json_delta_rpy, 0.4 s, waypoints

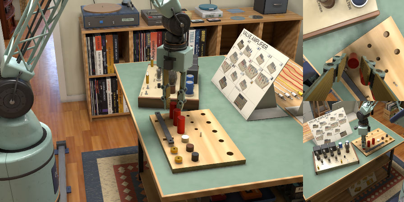R 626 94 81, 0 0 -100, 72 -69 0, 43. Camera 233 -1270 809, 19 87 -45, 98 -22 0

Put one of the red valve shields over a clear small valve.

{"arm": {"position": {"x": 0.0, "y": 0.3, "z": -0.8}, "rotation": {"roll": 0.0, "pitch": -0.1, "yaw": 0.0}, "grip": 0.01}}
